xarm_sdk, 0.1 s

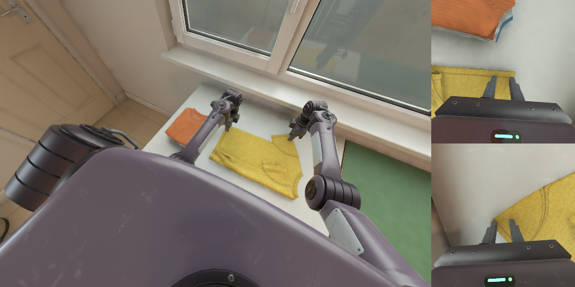R 647 -122 26, 0 0 -100, -100 -6 0, 27. L 537 194 24, 0 0 -100, 100 6 0, 27. Base. Camera 113 32 682, 40 23 -88, 49 -87 0
right.set_servo_cartesian([646.9, -121.5, 25.6, 179.9, -0.2, -86.6])
right.set_gripper_position(209)
left.set_servo_cartesian([537.4, 193.9, 24.4, -179.8, 0.1, 93.6])
left.set_gripper_position(209)
base.move(0.0, 0.0, 0.0)

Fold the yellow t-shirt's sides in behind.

right.set_servo_cartesian([648.4, -122.6, 18.3, 179.9, -0.2, -86.6])
left.set_servo_cartesian([538.5, 194.0, 18.5, -179.8, 0.1, 93.8])
base.move(0.1, 0.1, 0.0)
